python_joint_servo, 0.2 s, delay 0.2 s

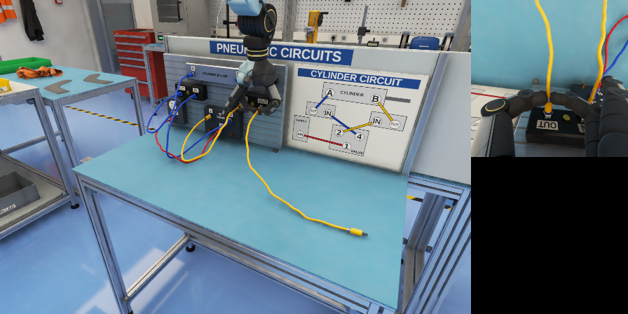R joints 35 58 16 79 -17 40 -103, 808 -335 956, 11 0 -99, 2 100 1, 1, tips 0 -14 156, 30 104 173, 0 10 158, -30 100 174. Torso joints 656. Base. Camera -16 -624 1268, 80 36 -48, 41 -91 -1
arm.servo_j([0.605, 1.013, 0.276, 1.379, -0.289, 0.693, -1.804])
arm.gripper.move(0.001)
arm.move_thumb(0.000, -0.014, 0.156)
arm.move_index(0.030, 0.104, 0.173)
arm.move_middle(0.000, 0.010, 0.158)
arm.move_ring(-0.030, 0.100, 0.174)
torso.move(0.656)
base.move(0.000, 0.000, 0.000)

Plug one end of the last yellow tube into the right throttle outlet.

arm.servo_j([0.582, 1.063, 0.282, 1.272, -0.289, 0.753, -1.811])
arm.gripper.move(0.000)
arm.move_thumb(0.000, 0.007, 0.141)
arm.move_index(0.030, 0.102, 0.173)
arm.move_middle(0.000, -0.024, 0.132)
arm.move_ring(-0.030, 0.095, 0.176)
base.move(-0.001, 0.000, -0.001)
